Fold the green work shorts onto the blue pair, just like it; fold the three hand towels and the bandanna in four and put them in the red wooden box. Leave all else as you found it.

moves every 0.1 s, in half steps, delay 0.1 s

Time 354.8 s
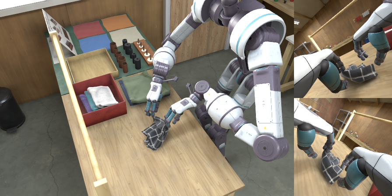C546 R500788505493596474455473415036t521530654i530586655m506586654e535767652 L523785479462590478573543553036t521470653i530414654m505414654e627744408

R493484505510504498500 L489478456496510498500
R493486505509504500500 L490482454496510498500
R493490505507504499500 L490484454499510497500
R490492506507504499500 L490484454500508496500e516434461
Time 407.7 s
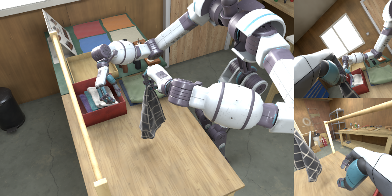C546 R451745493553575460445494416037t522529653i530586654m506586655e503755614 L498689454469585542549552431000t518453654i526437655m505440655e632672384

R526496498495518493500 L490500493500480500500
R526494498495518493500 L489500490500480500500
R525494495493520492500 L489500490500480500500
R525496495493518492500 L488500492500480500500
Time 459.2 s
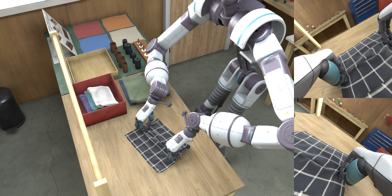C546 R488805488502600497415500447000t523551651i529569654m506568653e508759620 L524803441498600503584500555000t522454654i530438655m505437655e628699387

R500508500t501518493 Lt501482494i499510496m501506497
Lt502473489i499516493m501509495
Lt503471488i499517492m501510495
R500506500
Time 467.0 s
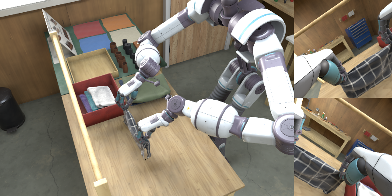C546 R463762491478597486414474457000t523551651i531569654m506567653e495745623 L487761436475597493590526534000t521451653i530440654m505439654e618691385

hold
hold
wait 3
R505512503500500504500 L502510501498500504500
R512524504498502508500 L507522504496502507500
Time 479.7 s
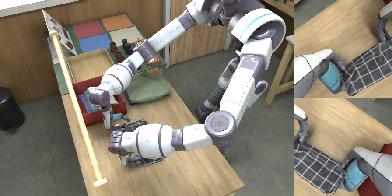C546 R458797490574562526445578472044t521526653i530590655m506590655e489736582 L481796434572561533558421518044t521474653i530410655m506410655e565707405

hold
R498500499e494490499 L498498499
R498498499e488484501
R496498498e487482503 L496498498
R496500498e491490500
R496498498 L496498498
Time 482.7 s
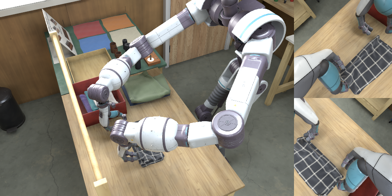C546 R452787485556575535443566450052t521522653i530594655m506594655e484729583 L481786436565575514575434504051t521478653i530406655m506406655e572701399

R513480489486470518500e493494528 L529480522499530524500
R514482487486470518500 L530484524500530522500
R514484487486470518500 L527484525500530522500
R516490486486470518500 L527490527498530521500
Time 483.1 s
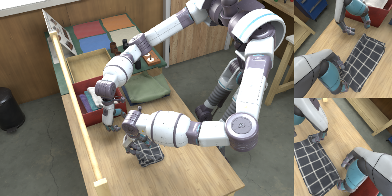C546 R454783482537585538449553432052t521522653i530594655m506594655e483728588 L486782440553585500584448488051t521478653i530406655m506406655e582699394

R516492486485470520500 L526492524497530523500
R516492486485468520500 L525494526499530524500
R515496488485468517500 L524496524500530522500
R517500484484468510500 L523500525504532518500e538494488
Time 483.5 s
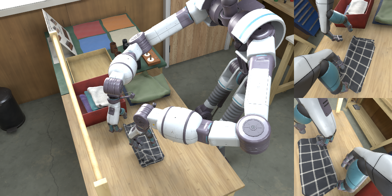C546 R457782480518592535459539417052t521522653i530594655m506594655e483729593 L490781445536592488588462470051t521478653i530406655m506406655e591699391

R516502481485468503500 L521502529511532514500e532494490
R516506477484466501500 L520504531514534512500
R520508474484466501500 L520508535512534511500
R521510473482466500500 L518510539511534513500
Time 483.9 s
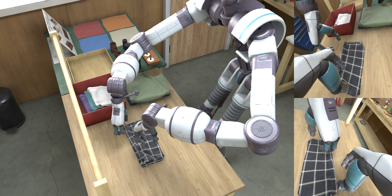C546 R460784475508596527480528406052t521522653i530594655m506594655e484731595 L494782451524596487581473448051t521478653i530406655m506406655e597698390

R524510472482466500500 L517510540511534513500
R525516473482466500500 L517516542514534512500
R524518470483466502500 L512518542514534512500
R522520471483466502500 L509522539512534511500
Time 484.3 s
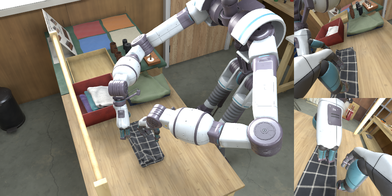C546 R465786469502599516503516401052t521522653i530594655m506594655e487735594 L496785460512599491568485428051t521478653i530406655m506406655e600701390

R524522472482466500500e510514494 L506524537512534511500
R524526476482466500500 L503526533511534513500
R524530479484466501500 L499532529511534513500
R526544484488472501500 L492544520509528509500e482526513
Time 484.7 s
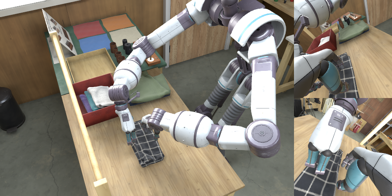C546 R469790463499600506524506403052t521522653i530594655m506594655e488737593 L496790466503600496551495414051t521478653i530406655m506406655e599704391

R522556489492480498500 L486556513507520504500e474530516
R517556493496486498500 L484554510505514503500e474528516
R511544497498492499500 L488544505503508499500
R506520496 L492520503500504500500
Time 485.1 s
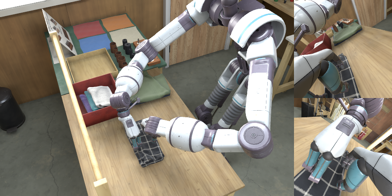C546 R473801461500600501538501407052t521522653i530594655m506594655e492743591 L493801469500600500539500408051t521478653i530406655m506406655e594711394

hold
hold
L501500498
hold
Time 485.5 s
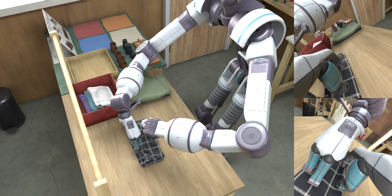C546 R474802461499600501538501407052t521522653i530594655m506594655e493743590 L493801469500600500538500408051t521478653i530406655m506406655e593712395

R501502498 L499502497
R500504496 L496504494
R499506493 L496506491
R500508496 L498508495
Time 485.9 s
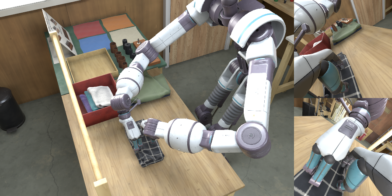C546 R474803460500600501538501407052t521522653i530594655m506594655e493743590 L493802468500600500538500408051t521478653i530406655m506406655e593712395

R499508497 L500506500
R500508500 L500506500
R499506502 L500506500
R500506500 L500508500
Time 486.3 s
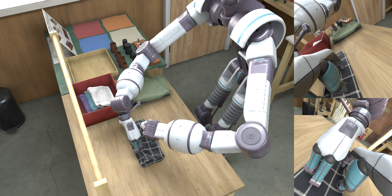C546 R474804460500600501538501407052t521522653i530594655m506594655e493744589 L493803468500600500538500408051t521478653i530406655m506406655e593712395

R500508500 L502510501
Li499499500
L500508500
hold
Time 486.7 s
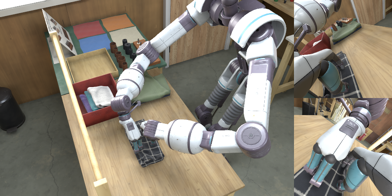C546 R474805460500600500538500407052t521522653i530594655m506594655e494744589 L493803468500600500538500408051t521478653i529406654m506406654e593713395

hold
Ri500501500 Lt501500500
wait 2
Rt500504500i500497500m500496500 L501506498t501496500i501503500m500503500
Rt500505500i500496500m500495500 Lt500495500i501504500m500505500
Rm500495500 Li500504500
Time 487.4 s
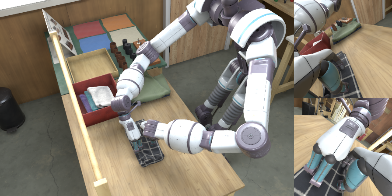C546 R474805460500600500538500407048t521524653i530592654m506591655e494744589 L493803468500600500538500408048t521477653i530408654m506409654e593713395

Rt500505500i500496500m500495500 Lt500495500i500504500m500504500
Ri500496500m500495500 Li500504500m500504500
Rt500504500i500496500m500495500 L500508500t500495500i500504500m500504500
Rt500505500i500496500m500495500 Lt500495500i500504500m500504500
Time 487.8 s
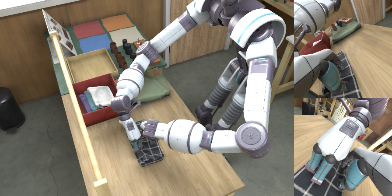C546 R474805460500600500538500407040t521527653i530589654m506586655e493744589 L493803468500600500538500408041t521474653i530412654m506413654e593713395

Rt500505500i500496500m500495500 Lt500494500i500504500m500504500
Rt500506500i500496500m500495500 L500506500502500501500t500494500i500504500m500504500
Rt500506500i500496500m500495500 Lt501494499i500504500m500504500
Rt500507500i500496501m500495500 L500508500t501493499i500504500m500504500
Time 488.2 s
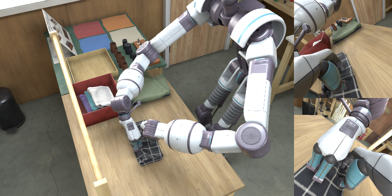C546 R474805460499600501538501407030t521531654i529584654m506579655e493744589 L493803468500600500539500408031t521470654i530417654m506419654e593713395

Rt500507499i500496500m500495500 Li500505500m500504500
Rt500507499i500495500m500495500 Li500505500m500505500
Rt500506500i500494500m500495500 Lt500497500i500505500m500505500
Rm500495500 Lt500497500i500506500m500505500
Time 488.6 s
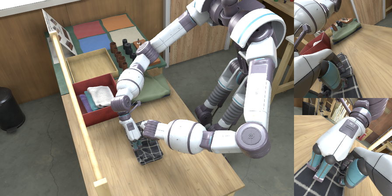C546 R474805460500600500538500407018t521538653i529579655m506573655e494744589 L492803468499600500538501408022t522465653i530421655m506424654e593713395

Rt500504500i500494500m500494500 Lt500497500i500506499m500505500
Rt500505500i500494500m500494500 Lt500496500i500507499m500505500
Rt500506500i500494500m500494500 Lt500496500i500506499m500505500
Rt500506500i500493500m500494500 Li500504500m500505500
